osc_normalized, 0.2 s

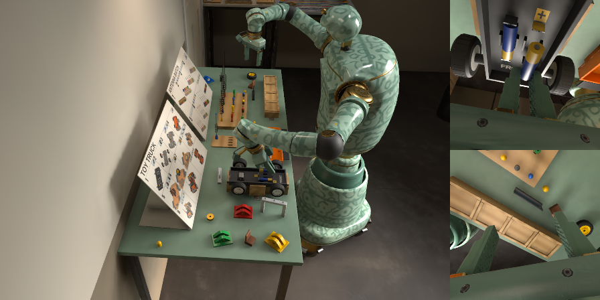R 483 -235 222, 1 0 -100, 73 -68 1, 71. L 389 391 89, -50 -1 -87, 2 -100 0, 13. Base. Camera 486 1338 1017, 6 -75 -66, -100 -8 0

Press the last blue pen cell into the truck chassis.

[0.000, 0.000, 0.000, 0.000, 0.000, 0.000, -0.29, 0.000, 0.000, 0.000, 0.000, 0.000, 0.000, 1.00, 0.000, 0.000, 0.000]
